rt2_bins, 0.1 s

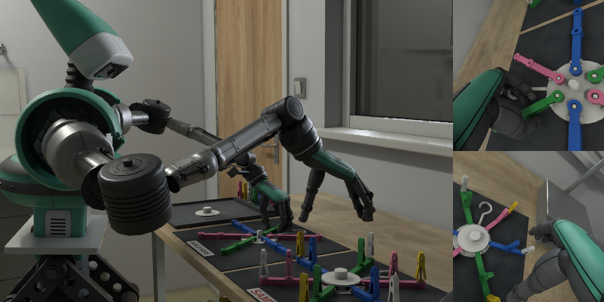R 524 -285 186, 0 0 -100, 100 0 0, 96, tips 15 -12 123, 21 106 124, 4 106 125, -13 107 122, -28 104 102. L 530 238 21, 1 -2 -100, -75 66 -2, 26, tips 15 -26 125, 23 -67 126, 6 -67 126, -10 -40 66, -21 -39 59. Base. Camera 187 -1243 441, 14 98 -13, 99 -14 -2

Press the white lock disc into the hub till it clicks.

0 128 128 128 128 128 128 0 128 128 128 128 128 128 128 128 128 128 128 128 128 128 128 128 128 138 128 128 128 185 128 128 128 128 128 128 128 128 128 128 128 128 128 128 128 128 128 128
